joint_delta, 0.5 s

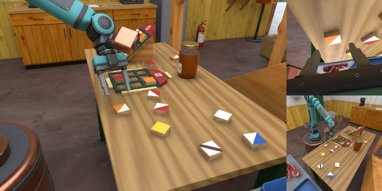R joints -15 4 119 -45 55 101, 684 29 69, 31 -52 -80, 86 51 0, 67. Camera 815 -597 404, -6 87 -49, 100 7 0

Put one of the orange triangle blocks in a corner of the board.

R504506502495498507500
